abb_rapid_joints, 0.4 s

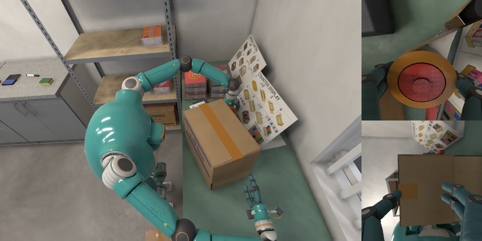R joints 60 53 -26 43 -35 99 -93, 553 -278 229, -1 100 -8, 6 -8 -100, 74, tips 0 -46 145, 12 45 146, -12 45 146. L joints 100 50 -102 64 -68 71 39, 588 244 81, -2 -3 -100, 98 18 -3, 98, tips 0 59 146, 12 -54 147, -12 -57 146. Torso joints 474. Base. Camera 315 -542 1015, -4 63 -78, 100 -5 -9
T_ROB_R: MoveAbsJ [60.1,53.3,-26.3,42.6,-34.8,99.0,-93.2], vmax, fine, tool0;
T_ROB_R: g_MoveTo 74.5;
T_ROB_R: Set_thumb [0.0,-46.4,145.3];
T_ROB_R: Set_index [11.5,45.4,146.4];
T_ROB_R: Set_middle [-11.5,44.9,146.4];
T_ROB_L: MoveAbsJ [100.2,50.3,-101.6,64.0,-67.7,71.0,39.3], vmax, fine, tool0;
T_ROB_L: g_MoveTo 97.9;
T_ROB_L: Set_thumb [0.0,59.3,145.8];
T_ROB_L: Set_index [11.5,-54.4,146.7];
T_ROB_L: Set_middle [-11.5,-57.0,146.5];
Set_torso [474.1];
Set_base [0.0,0.0,0.0];

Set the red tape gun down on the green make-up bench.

T_ROB_R: MoveAbsJ [61.7,51.9,-27.2,37.5,-35.4,101.6,-94.0], vmax, fine, tool0;
T_ROB_R: g_MoveTo 75.0;
T_ROB_R: Set_thumb [0.0,-46.7,145.3];
T_ROB_R: Set_index [11.5,45.7,146.1];
T_ROB_R: Set_middle [-11.5,45.2,146.4];
T_ROB_L: MoveAbsJ [97.2,48.7,-101.8,62.7,-68.7,68.0,39.2], vmax, fine, tool0;
T_ROB_L: g_MoveTo 82.9;
T_ROB_L: Set_thumb [0.0,30.1,145.6];
T_ROB_L: Set_index [11.5,-29.5,145.8];
T_ROB_L: Set_middle [-11.5,-31.0,145.8];
Set_base [-0.1,0.0,0.0];
